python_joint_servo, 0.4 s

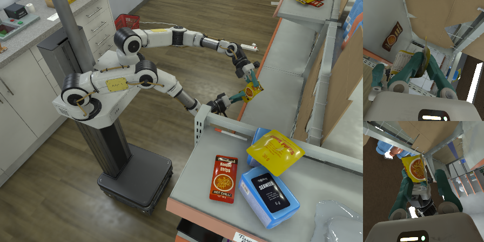R joints -35 76 -10 67 -13 -65 -50, 619 201 155, 67 72 16, -18 37 -91, 40. L joints 63 105 100 79 112 -36 48, 666 241 206, 73 -57 -37, 29 -23 93, 0. Torso joints 802. Camera 743 -625 961, -30 56 -77, 90 43 -4
right.servo_j([-0.616, 1.320, -0.169, 1.171, -0.235, -1.134, -0.872])
right.gripper.move(0.040)
left.servo_j([1.092, 1.826, 1.740, 1.387, 1.954, -0.635, 0.845])
left.gripper.move(0.000)
torso.move(0.802)

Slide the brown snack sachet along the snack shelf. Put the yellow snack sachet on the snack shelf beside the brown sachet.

right.servo_j([-0.580, 1.406, -0.202, 0.977, -0.377, -1.090, -0.727])
right.gripper.move(0.036)
left.servo_j([1.094, 1.825, 1.742, 1.387, 1.955, -0.637, 0.844])
